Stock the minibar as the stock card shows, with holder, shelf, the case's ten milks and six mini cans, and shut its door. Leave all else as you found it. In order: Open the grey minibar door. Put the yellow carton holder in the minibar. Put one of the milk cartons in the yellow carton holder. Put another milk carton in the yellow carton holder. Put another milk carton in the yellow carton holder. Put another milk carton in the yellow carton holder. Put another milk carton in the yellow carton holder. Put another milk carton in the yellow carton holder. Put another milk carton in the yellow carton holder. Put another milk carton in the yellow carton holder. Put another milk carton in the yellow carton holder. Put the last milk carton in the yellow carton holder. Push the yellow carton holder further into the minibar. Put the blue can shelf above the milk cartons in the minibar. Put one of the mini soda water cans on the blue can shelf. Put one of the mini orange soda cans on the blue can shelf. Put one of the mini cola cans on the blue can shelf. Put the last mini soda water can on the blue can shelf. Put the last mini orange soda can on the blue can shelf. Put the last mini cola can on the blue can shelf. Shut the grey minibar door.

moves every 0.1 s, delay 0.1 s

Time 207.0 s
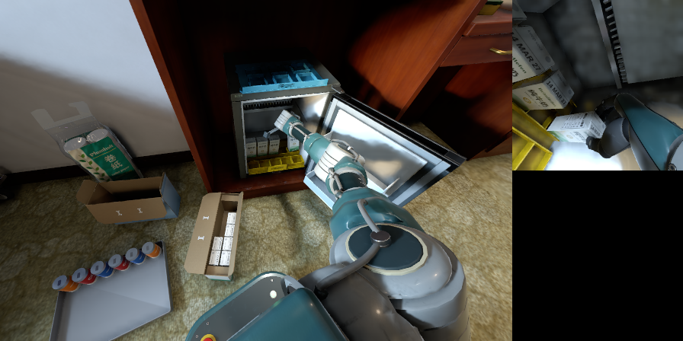C553 R547657432553584513485494599033t516522625i524570626m507570625r490543556l478542551e552595325 E468552

hold
R499498499501499499500
R499498499
hold
hold
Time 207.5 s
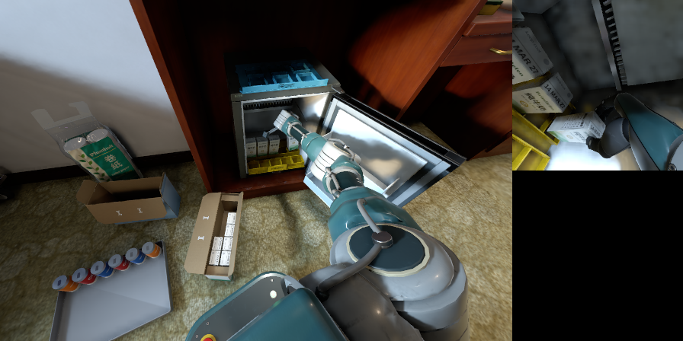C553 R546657433554583515483493598033t516522625i524570626m507570625r490543556l478542551e549594325 E468552

hold
R499497499
R499496498
hold
hold
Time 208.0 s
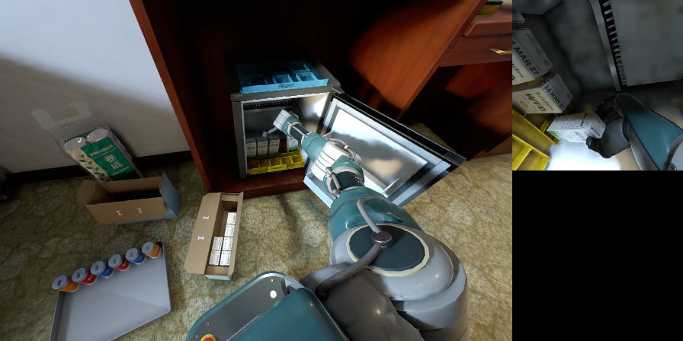C553 R546657432554583515483493598033t516522625i524570626m507570625r490543556l478542551e549594325 E468552

hold
R505501501
R509504503
R507504502
R502503500
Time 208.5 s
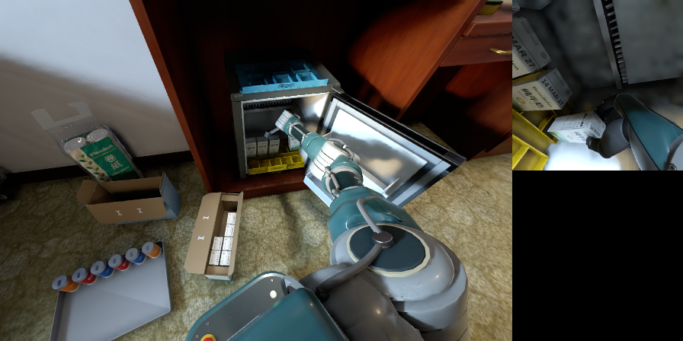C553 R548658433554583515483493598033t516522625i524570626m507570625r490543556l478542551e549594326 E468552

R500503498
R499503498
hold
hold
R497498499500500500500
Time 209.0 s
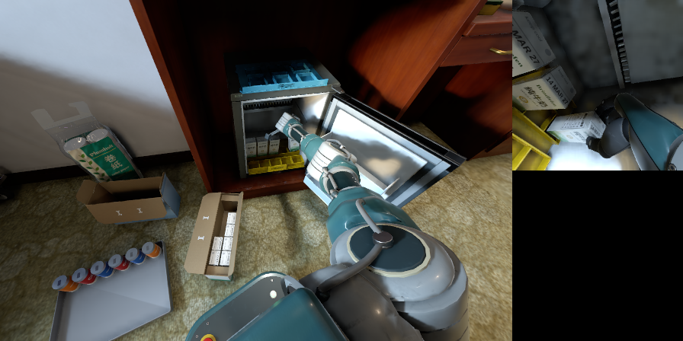C553 R548661433554583515483493598033t516522625i524570626m507570625r490543556l478542551e547595326 E468552

R493498498
hold
hold
R502501499500500501500t501530490m499485495
R504504499499500503500
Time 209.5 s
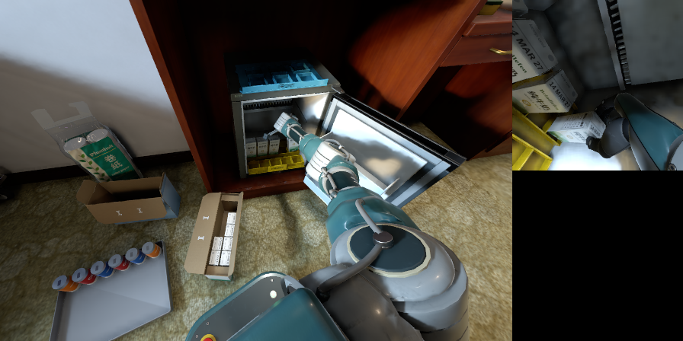C553 R547661433554583515483493598033t516522625i524570626m507570625r490543556l478542551e546595326 E468552

R505503500499500505500
R506501500500500505500
R508500500500500505500
R509500500499500506500
hold
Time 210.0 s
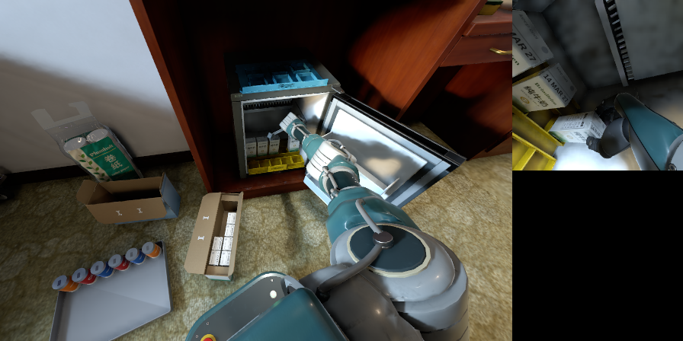C553 R550663434546588513484493598033t515522624i524570626m506571626r490543556l478542551e546595326 E468552

R501497499
hold
hold
R504502499499500503500
R508506500499500506500t501523494i499488497m500488496
R506503499500500505500t500508499i500496499m500496499
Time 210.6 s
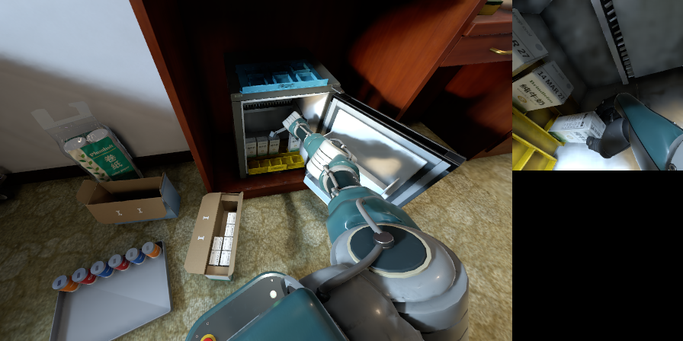C553 R551664434542590512484494599033t515522624i524570626m506571626r490543556l478542551e546594326 E468552

R501499498t500499500i500501500m500501500
Rt500499500i500502500
Rt500499500i500502500m500502500
Rt500499500i500502500m500503500
Rt500495500i500505500m500506500r500499502l500499501
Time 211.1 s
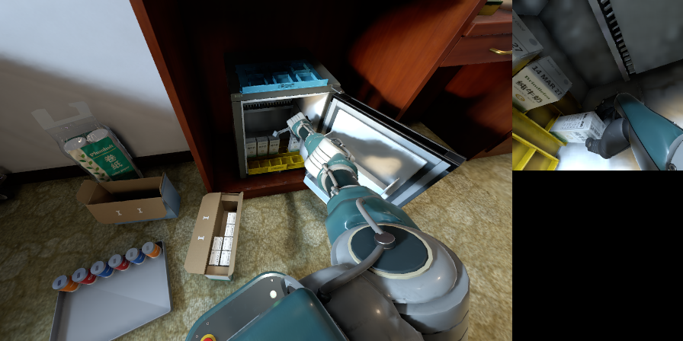C553 R553666434538592512484493599038t515519625i524572626m506572626r490543556l478542551e545593327 E468552

Rt500491499i500509500m500508500
Rt500493500i500507500r500499505l501498505
Rt500497500r500499504l501499504
Rt500501500r500499507
Rl501498503
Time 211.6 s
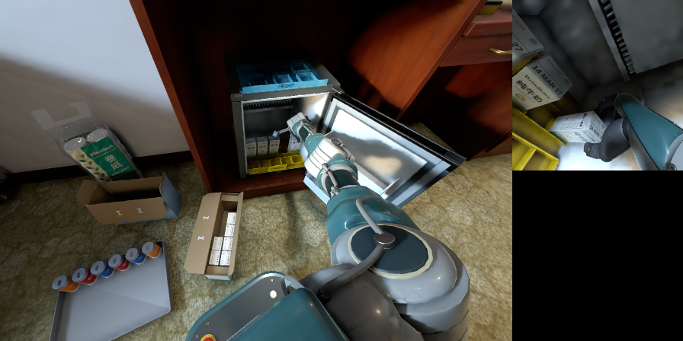C553 R553666434538591512484493599054t515511625i524580626m506581626r490541560l479540555e545593327 E468552

Rr500499504
Rr500500502l500499502
Rl500500501
hold
Rl500501501
hold
R500495499
R498480498l500500501
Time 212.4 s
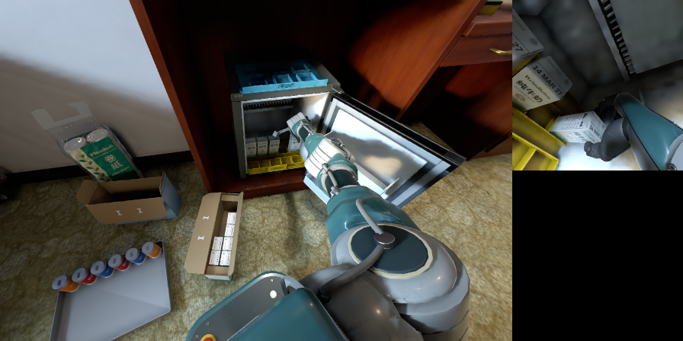C553 R553666434538592512484493599053t515513624i524580626m506581626r490540566l479539559e545593327 E468552

R496466495
R494470482
R492483469e545500482
R492490463
R488492456
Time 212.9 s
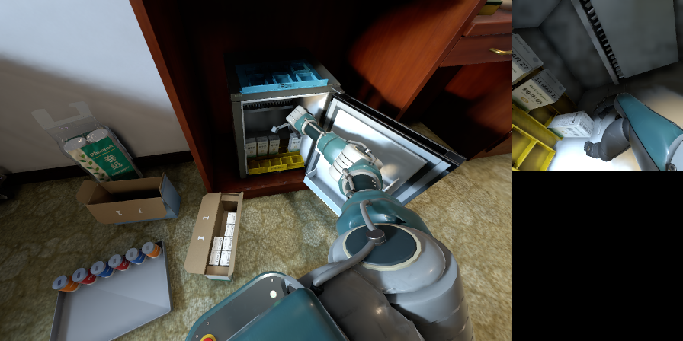C553 R550654428539591513484493598053t515513624i524580626m506581626r490540566l478539560e563593321 E468552

R482494447
R478496441
R476498439
R476498439498500500500
R476498440i500499500m500499500
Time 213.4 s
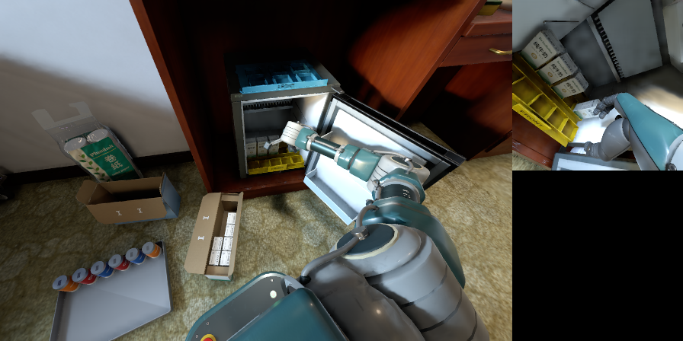C553 R540651400539591514484492598053t515513624i524580626m506581626r490540566l478539560e582591310 E468552

R473500444498499500500t500501500e509498493
R469504448498497500500
R465508453495489500500m500499500
R460512458491478499500t500511499i499494499m500494498r500500499l500500499
R456515463489471499500t500503500i500497500m500496500r500500501l501500500
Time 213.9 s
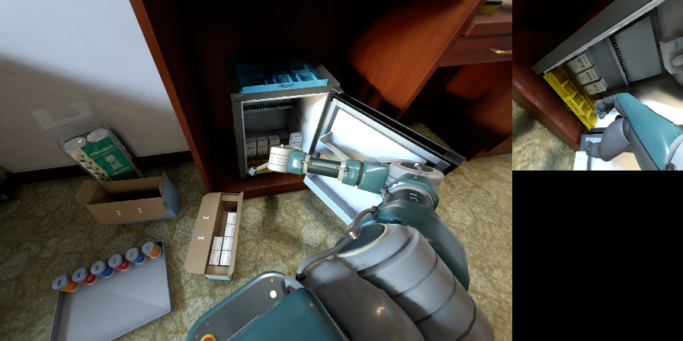C553 R524652371537592514476495597051t515513624i524579626m506580626r490540566l478539560e586591306 E468552

R454518466489470499500t500505500i500495500m500495500
R453519468489469499500t500503500i500496500m500496500r500500501
R452519469489469499500t500504500i500494500m500494500e482512508
R452518470490470500500t500509500i500495500m500495500e478512510
R452518470490470500500t500504500i500495500m500495500
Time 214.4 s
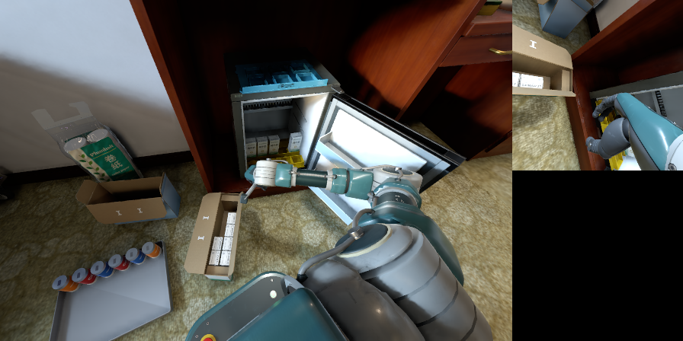C553 R499662353532593515428514568036t515521624i524572625m506572625r490540566l479539560e579597308 E468552

R453519470489469500500t500508500i500495500m500495500
R454520471489469500500t500503500i500495500m500495500
R461525476491475500500t500503500i500495500m500495500
R471532482494482500500t500503500i500495500m500495500
R483541489497490500500t500504500i500495500m500495500
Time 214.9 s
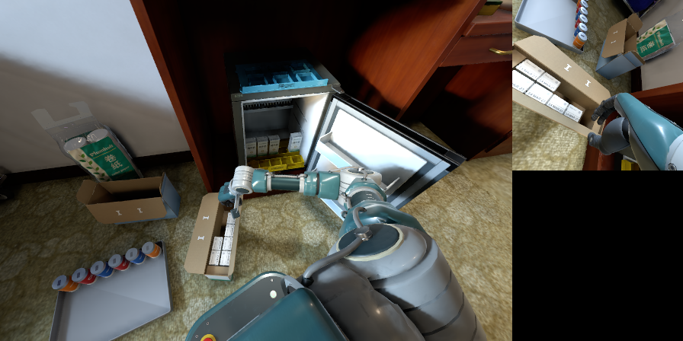C553 R474674338526596512404524517021t515529624i524565626m506565625r490540566l479539560e563605313 E468552

R493547496
R499537499t500503499i500497499m500498499
R501517499t501513496i499493498m499493497r500500497l500501498
Rt500503499i500498499m500498499r500500499l499500500
Rt500509498i499496499m500496499r500500498l500500499
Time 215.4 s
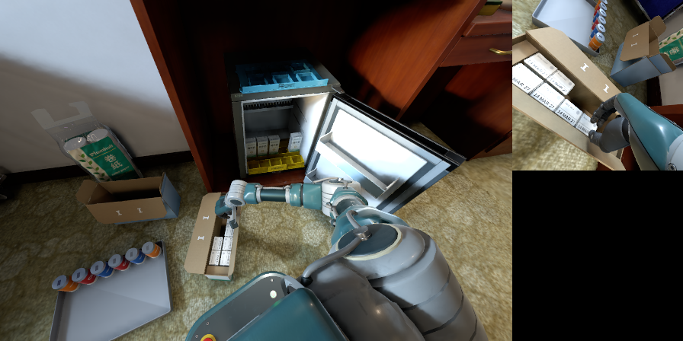C553 R469692335525596512403524508008t516535623i524558625m506559624r490540566l479539559e556613310 E468552

Rt501512496i499494498m500494498r500500497l500500497
Rt499495502i500504501m500503501r500500501l500500501
Rm500505502
R500500501r500500502l500500502
Rr500500501l501500501
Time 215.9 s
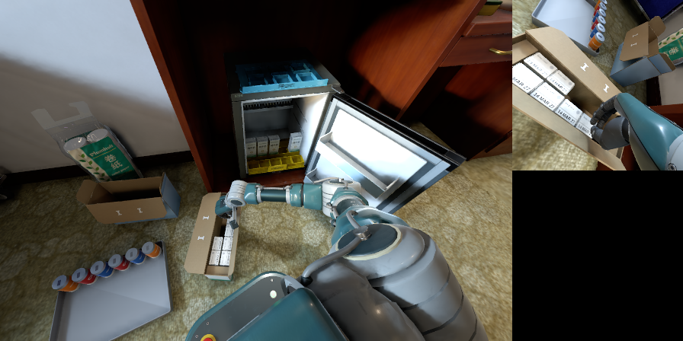C553 R469692335525596512403524508004t515539623i523558625m506557624r491540565l478539559e556613310 E468552

hold
hold
hold
Re500507492
Re499515484
R499500499e498519479
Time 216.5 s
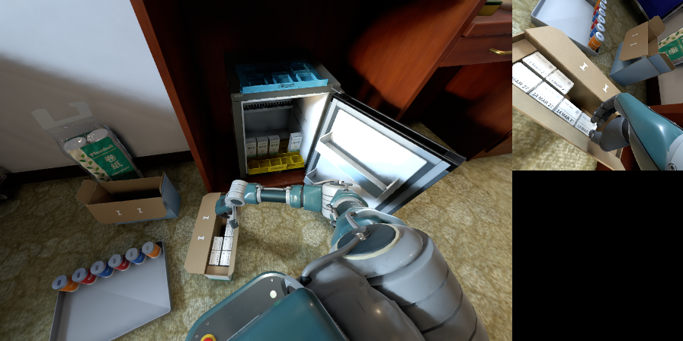C553 R470692336525596512403524508010t515534624i523560625m506559625r491540566l479539560e556614309 E468552

Re497519478
Re496519477
Re494518477
Re492517476
Re493514481
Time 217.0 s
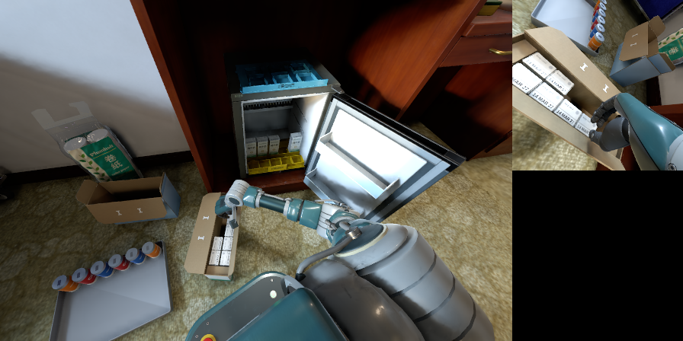C553 R469693336525596511403524508010t515534624i523560625m506559625r491540566l479539560e554624297 E468552

R500500500
hold
hold
hold
R498509502i500499500
R496517505500499499500
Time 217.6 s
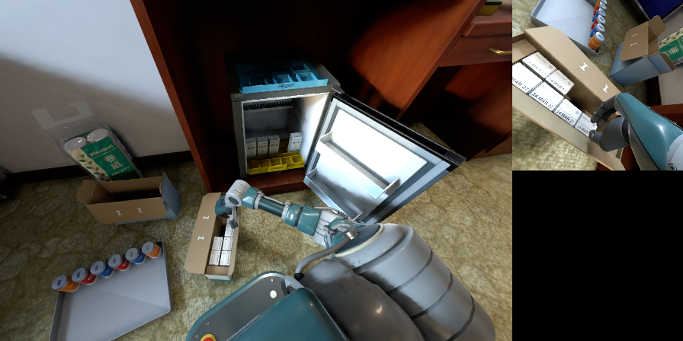C553 R469692336525596512403524508010t515534624i523560625m506559625r491540566l479539560e552627292 E468552

R497515503500499497500
R498509501500500497500
R499507500500500496500
R499506500500500496500
R499503499
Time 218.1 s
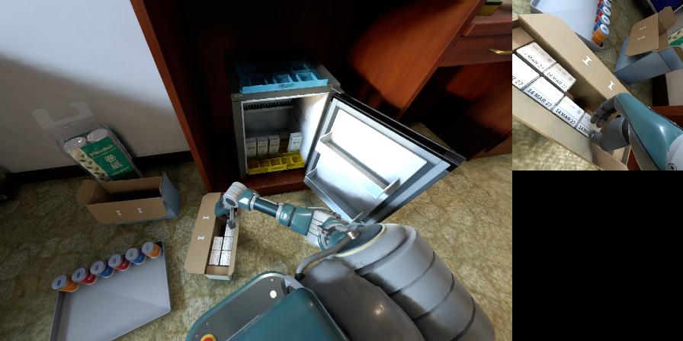C553 R468699337530595511405529507010t515534624i523559625m506559625r491540566l479539560e546628293 E468552

Ri501502501
Ri501503501
R502502500i501504502
Rt500497500i501508502m500503500
R500502499500500501500i501509502
R499501499501500502500i501510502
R498501500501500503500t500497500i501514502m500503500
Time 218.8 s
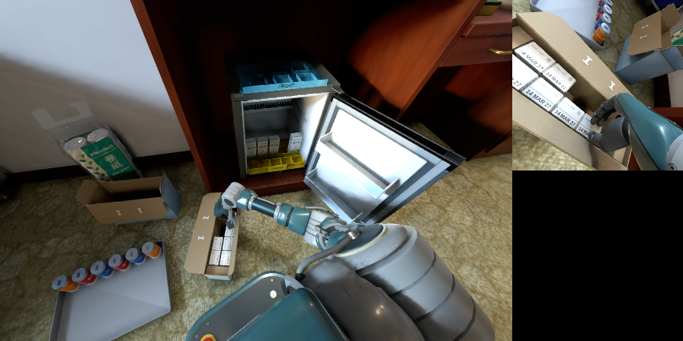C552 R468700337530595511405529507013t515532624i523557624m506562625r491540566l479539560e545628294 E468552

R498501500500500504500m500502500
R499502499500500505500t500496500i501515502m500504500
R500503499501500506500t500498500i501513501m500502500
R500504499501500506500t500496500i501513501m500504500
R500505499500500506500
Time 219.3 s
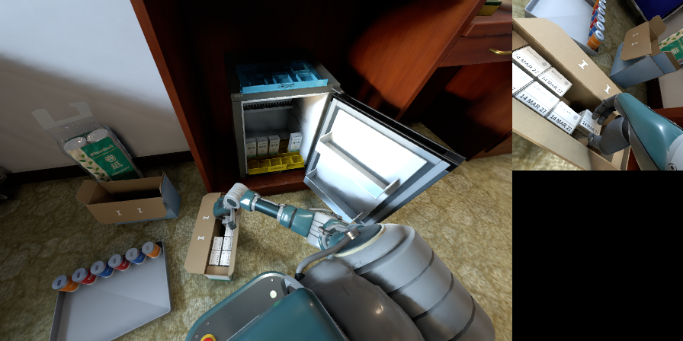C552 R465699337520597512402519508025t515528624i524570625m506566625r491540566l479539560e548629292 E468552

R501504499500500504500m500502500
R503504499500500502500i501501500
R503504498501500507500i501497500
R504505498501500513500i501495500
R504505498501500516500i500494500
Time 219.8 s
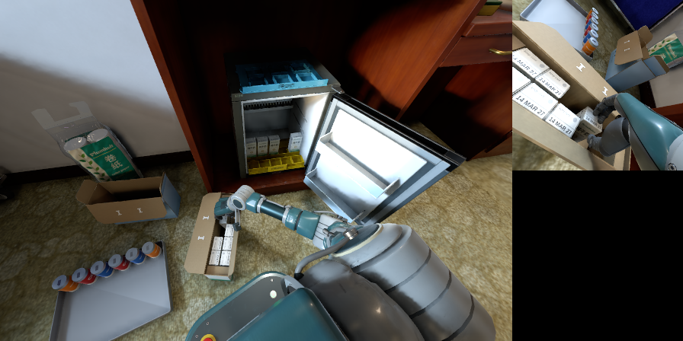C553 R465700337507599513400506508032t515525624i524577626m506568625r491540566l479539560e551629290 E468552

R504504499501500517500t500498500m500502500
R504501499501500518500i499496500m500503501e516497493
R504499500501500517500t500496500i499500500m500505501
R502499501t501496500m500503500
R500501501501501501500t501495500
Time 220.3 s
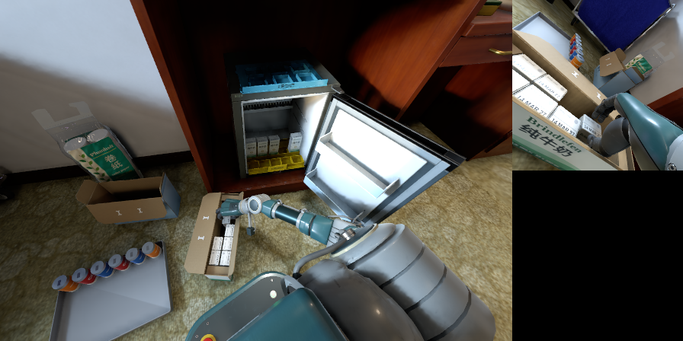C553 R465701337477596515403476507031t515525624i524571626m506571626r491540566l479539560e559628286 E468552

R498501501501500498500t500491501i500503500m500503500
R498501500500500496500t500492500i500501499m500501500
R497503499499500489500t499491500i500502499m500503500
R497505499499499483500t499492500i500501500
R498506500499500480500t500492500
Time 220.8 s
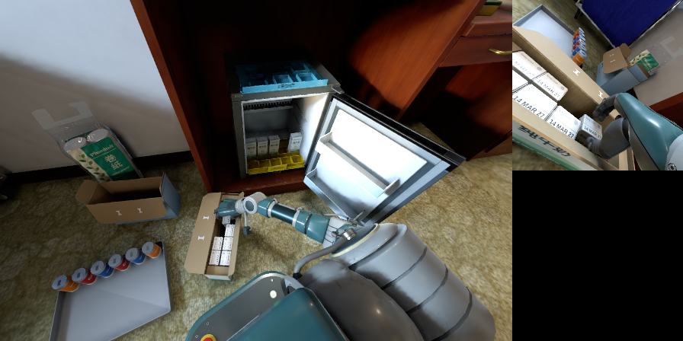C553 R464702337489598514401488507040t515519624i524574625m506574625r491540566l479539560e557628288 E468552

R498505500499500480500t500501500i500498500m500498500
R499504500499500487500t500505500i500495500m500497501
Rt500501500i500495500m500503501
R499503499500500498500i500495500
Rt500502500i500499500m501500500
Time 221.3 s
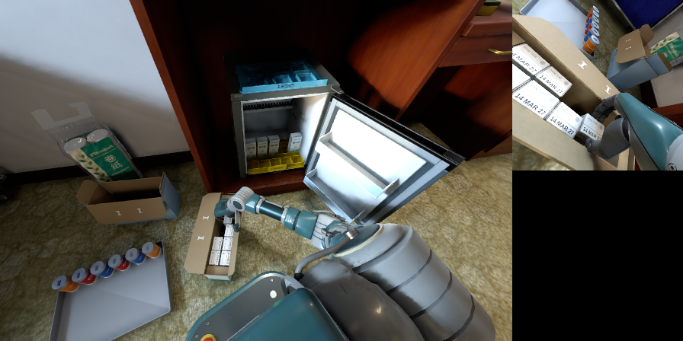C552 R464703338510599513401509508036t515518624i524570625m506569625r491540566l479539560e550629291 E468552

Rt501516497i499494498m500494498r500500499l500500499
Rt502531491i499488496m500487495r500500497l500500497
Rt504541485i498482494m499483493
Ri498483495m499483493r500500497l501500497
Rt503540486i498482495m499482493r500500497l501501497
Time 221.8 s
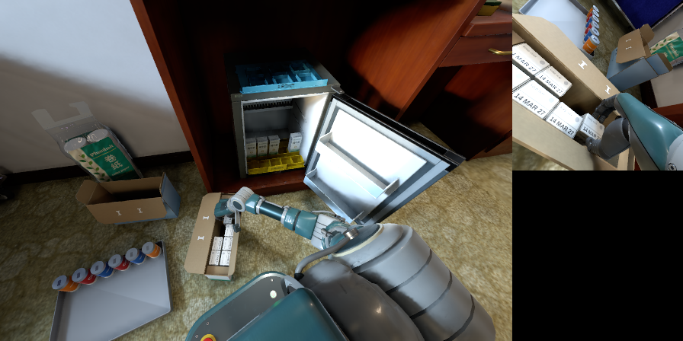C552 R464703338510599513401509508033t516520624i524568625m506568625r491540563l479539557e550629291 E468552

hold
Rr499500497l500500498
Rt503539486i498483495r499500497l500500498
Rt503536487i498485495m500484493l500500498
R499500499500500500500t502534489i498486496m500485494r500501498l500501498
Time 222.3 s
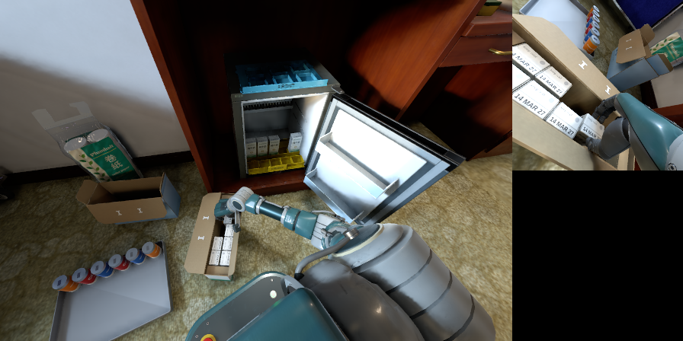C552 R464703338510599513401509508033t516520624i524568625m506568625r490540559l479540553e550629291 E468552

R500488499500500507500t502533490i498487496m500486495r500501498
R500477499501500514500t502532490l500501499
R501480501501500511500i499487496r500501499l500501499
R500490500t501531491m499486494
R499496500500500501500
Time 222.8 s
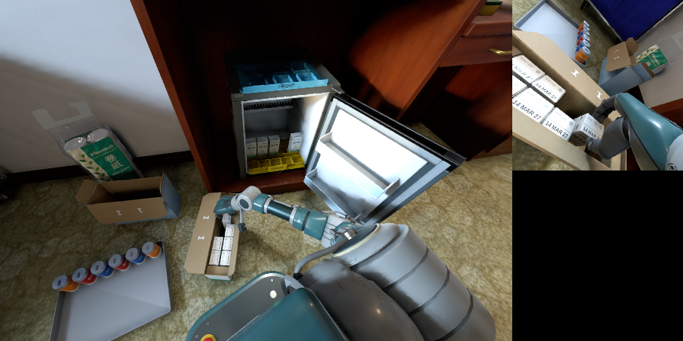C553 R464697337496599514400495508033t516520624i523568625m507568625r490541557l478541551e556627289 E468552

Rt501530491r500502499
R500495500
R500472499
R500446499t503532490m499485494
R500434500t503533490i498486496m499484494
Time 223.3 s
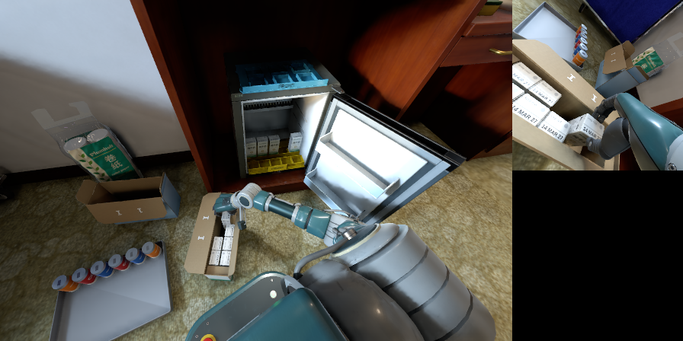C553 R464688337496599514400495508033t515520624i524568625m506568625r490543556l478541551e558626290 E468552

R500434500
R500434500
R503437501499502500500
R517454508499511500500e513491504
R533474516499522499500e521495490
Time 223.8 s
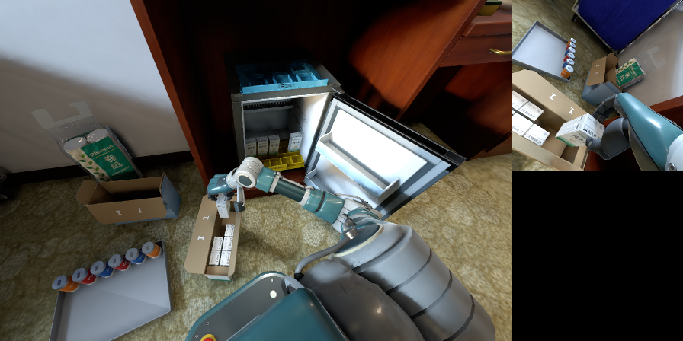C553 R465654338496599514401494511033t515520624i523568625m506568625r490543556l478541551e565619297 E468552

R544488522499529499500
R548493525500531500500
R550495525501533500500
R550495526501533499500
R552495527500533499500t502532490e510503481
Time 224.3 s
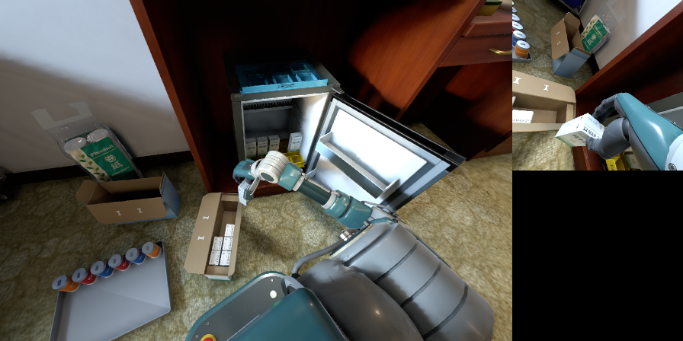C553 R490649350504599514422494562033t515520624i523568625m506568625r490543556l478541551e577617289 E468552

R554495529500533499500
R555496532500534499500
R554496535500533499500
R549498535500527499500
R543498537501521499500
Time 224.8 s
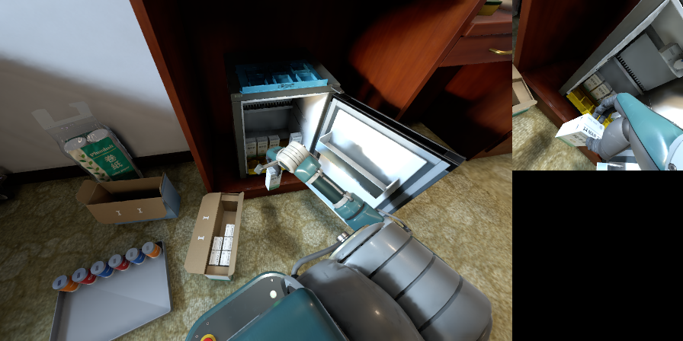C553 R520647367511599508471495596033t515520624i523568625m506568625r490543556l478541551e579618282 E468552

R539500540501512499500
R535501542500505499500
R531501545
R525501548
R513500550
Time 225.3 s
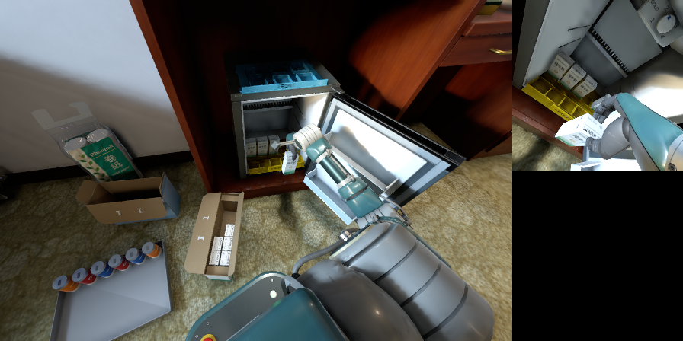C553 R540648389513599506487496599033t515520624i523568625m506568625r490543556l478541551e578615290 E468552

R501500549
R495502545502500500500
R494505539
R493507534
R494507529t501532490i499486496
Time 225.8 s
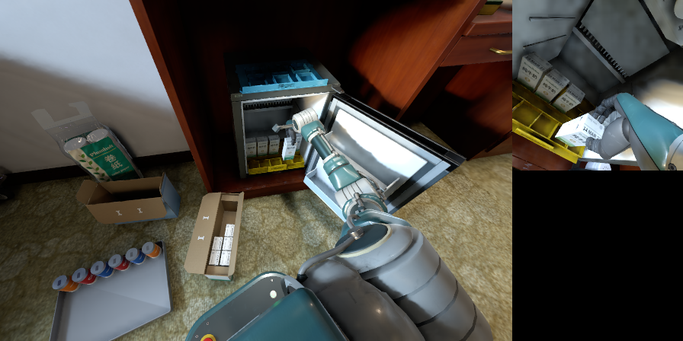C553 R540650413512599506487496599033t515520624i523568625m506568625r490543556l478541551e566610306 E468552

R495505517
hold
hold
hold
hold
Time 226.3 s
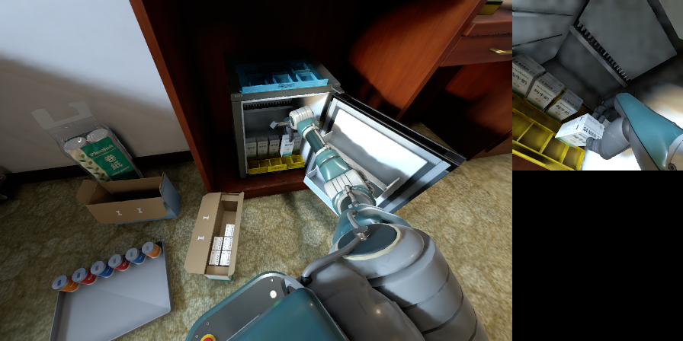C553 R539653419513599507487495599033t515520624i524568625m506569625r490543556l478541551e559608312 E468552

hold
hold
Rt502531490i498487496
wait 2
R498499509
R497500519
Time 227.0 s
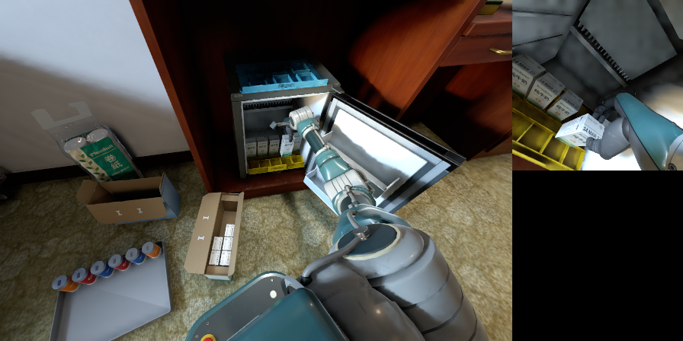C553 R539653420513599507486495599033t515520624i523568625m506569625r490543556l478541551e559608312 E468552

R497499523500501500500
R497500522500501499500
R492503517501500494500
R488506511502500490500t502532490i499486496m500484493
R491505505502500492500
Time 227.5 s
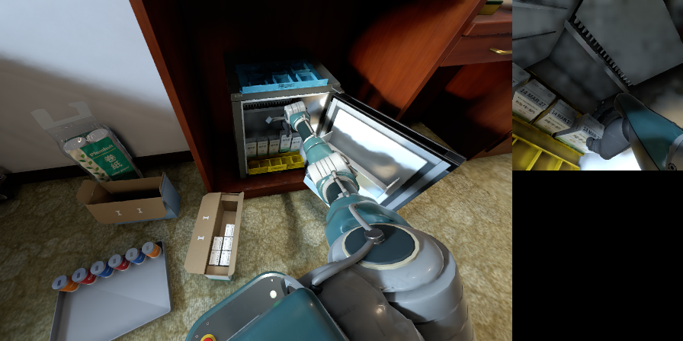C553 R536655430518598506487496599033t515520624i523568625m506569625r490543556l478541551e548601322 E468552

R496503501
R499502499
R500502499
hold
hold
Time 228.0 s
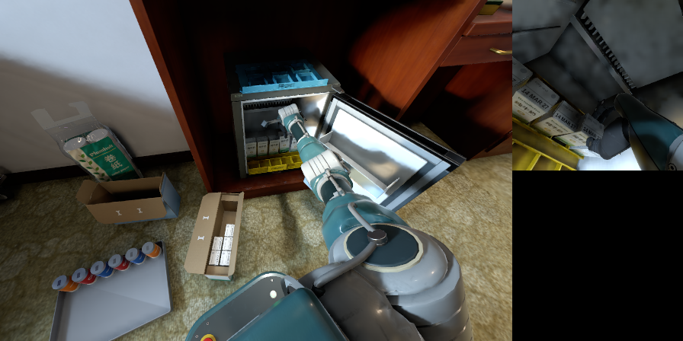C553 R535658431523597507487496599033t515520624i524568625m507569625r490543556l478541551e543600323 E468552

R497497499
R495498498
R495498498
hold
R501501499
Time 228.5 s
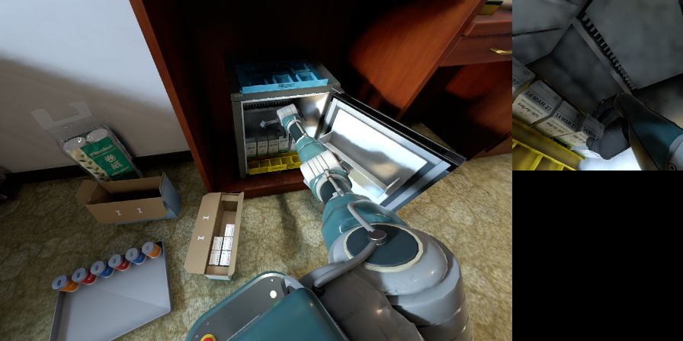C553 R534658431523597508487496599033t515520624i524568625m507569625r490543556l478541551e543601323 E468552

R502503499500500501500
R503503500499500502500
R505502500499500503500
R506501500500500504500
R506501500500500504500
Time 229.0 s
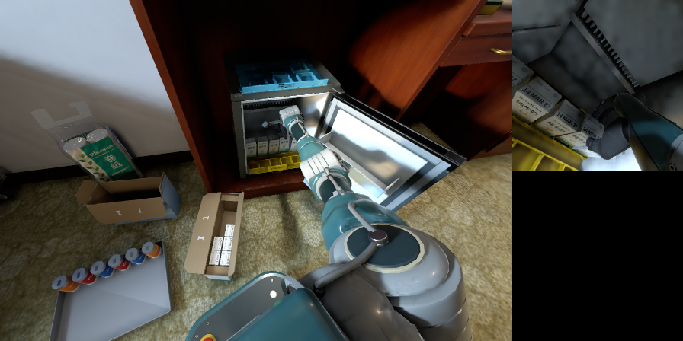C553 R535660431519598506487496599033t515520624i524568625m507569625r490543556l478541551e542600324 E468552

R504499500
Rt503531490i498487496
hold
hold
hold
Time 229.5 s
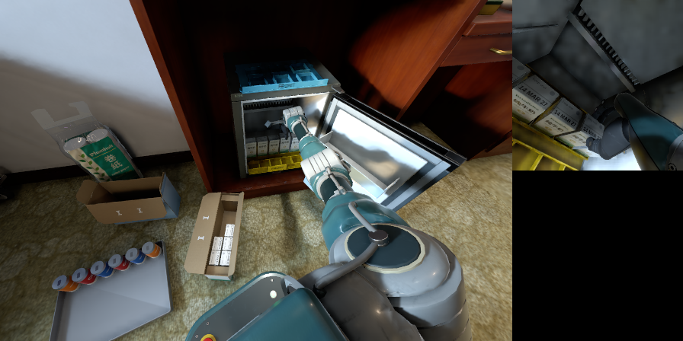C553 R536661432516598506487496599033t515520624i524568625m507569625r490543556l478541551e543599324 E468552

Rt503533490i498486496m499483493
R500497498
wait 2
R500498499
hold
R500498499
R503502499500500502500
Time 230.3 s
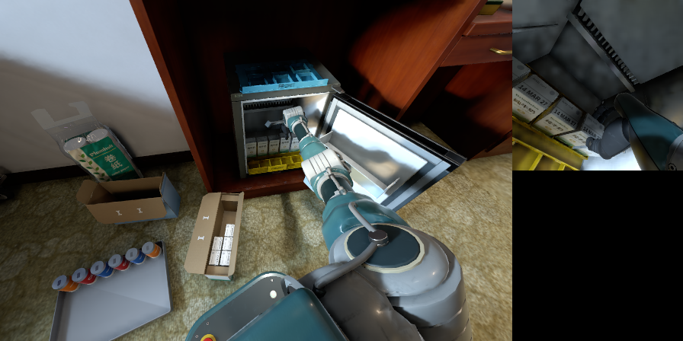C553 R537661432516598506487496599033t515520624i523568625m506569625r490543556l478541551e543599324 E468552

R505506499500500504500t502525493i499490497m499488495
R504504499t501508499i500496500m500496499
Rt500499500i500501500m500501500
R500498499500500500500t500499500i500501500
R500499499t500499500i500502500m500502500
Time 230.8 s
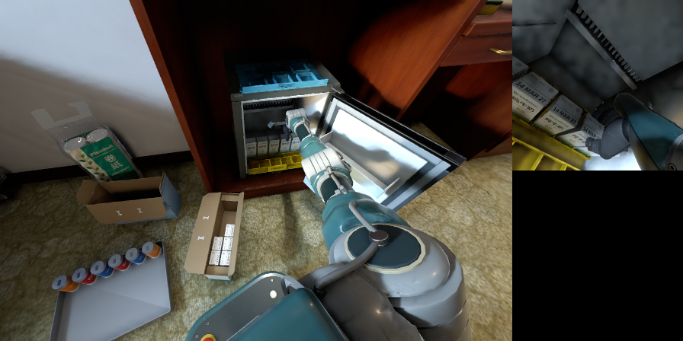C553 R538663432513599506487496599035t515519625i524569626m506570626r490543556l478541551e543599324 E468552

Rt500498500i500502500m500502500
Rt500495500i500506500m500506500r500499501l500499501
Rt500493500i500509500m500510500r500499502l500499504
Rt500496500m500508500r500498506l500499503
Rr500499504l501499506
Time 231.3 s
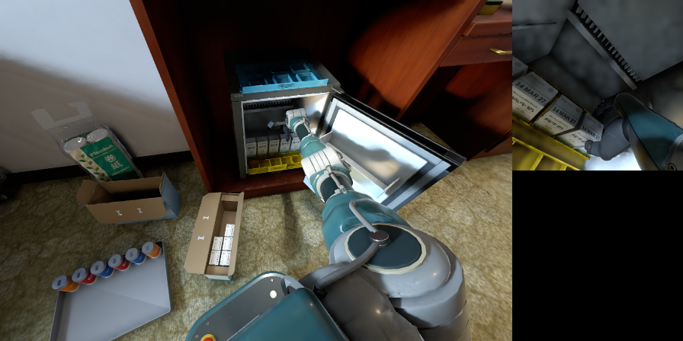C553 R538663432513599506487496599047t515514625i524576626m506576626r490542557l478541552e543598325 E468552

Rr500497504
Rt500501500r500498503l501499504
Rr500499503l500500502
hold
Rr500500502l500500501
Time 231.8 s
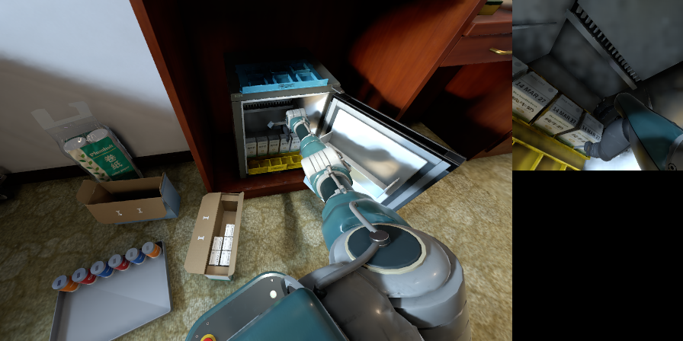C553 R538663432513599506487496599052t515513625i524580626m507581626r491539564l479539559e543598325 E468552

Rr500500502
Rr500501501
Rr500501501
R500496499
R500485498
R500475496
R497477483
R493485470
